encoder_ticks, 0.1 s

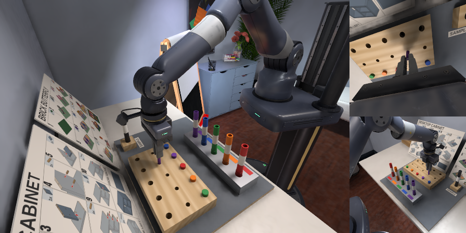R joints -23 61 57 0 62 3, 602 229 97, 0 0 -100, 34 -94 0, 9. Torso joints 546. Base. Camera 613 640 471, -14 -84 -52, -98 18 -3
1787,2740,2697,2045,2754,2082,9,546,0,0,2048

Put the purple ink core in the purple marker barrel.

1790,2719,2696,2054,2774,2081,0,546,0,0,2048
